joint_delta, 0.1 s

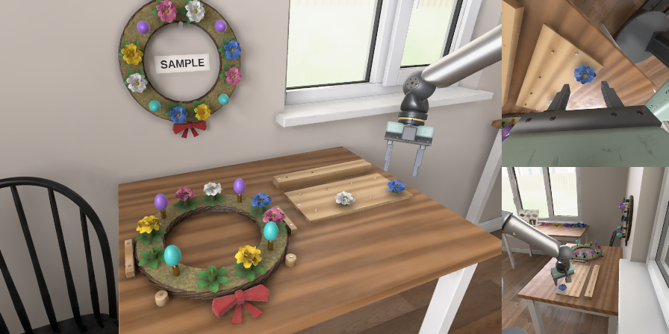R joints 56 33 31 102 3 60 -121, 472 -196 77, -1 37 -93, -100 -3 0, 60. Torso joints 410. Base. Camera 483 645 454, 42 -79 -45, -88 -47 0

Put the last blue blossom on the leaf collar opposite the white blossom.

R494515496512495474501500 B500500500
